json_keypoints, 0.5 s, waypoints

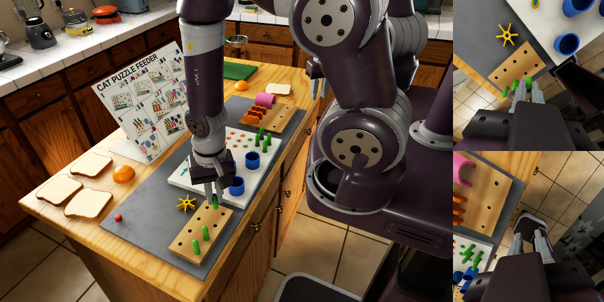R 239 -374 134, -1 0 -100, -78 -63 1, 27. L 334 182 120, 1 0 -100, -77 -64 -1, 13. Base. Camera 56 564 640, 41 -66 -63, -87 -48 -6
{"right": {"points": [240.3, -373.2, 254.4, 257.3, -358.7, 134.2, 220.9, -388.3, 134.6]}, "left": {"points": [331.9, 182.1, 240.3, 320.9, 171.9, 120.1, 346.2, 193.0, 120.5]}, "base": [0.0, 0.0, 0.000]}

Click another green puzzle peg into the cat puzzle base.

{"right": {"points": [241.0, -374.6, 253.7, 258.0, -360.0, 133.5, 221.6, -389.6, 133.9]}, "left": {"points": [355.9, -2.5, 254.1, 349.4, -9.1, 134.1, 364.8, 3.7, 134.2]}, "base": [0.0, 0.1, 0.000]}
